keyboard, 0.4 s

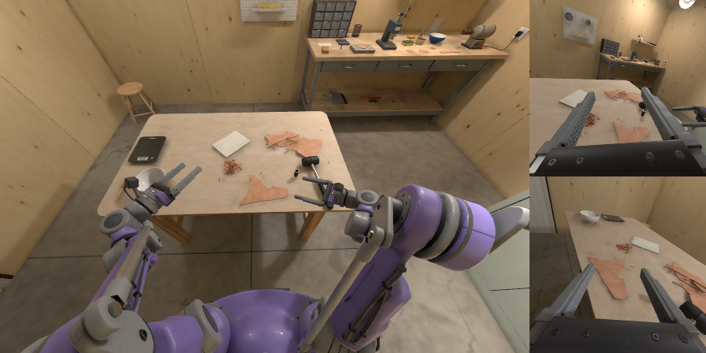R 153 627 396, -83 31 46, 44 -14 89, 80. L -254 469 373, 49 7 87, 83 -34 -44, 80. Camera 813, 0 81 59, 100 0 0

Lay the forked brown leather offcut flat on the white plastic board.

R> a48 f60 w36 k4 q15 l5
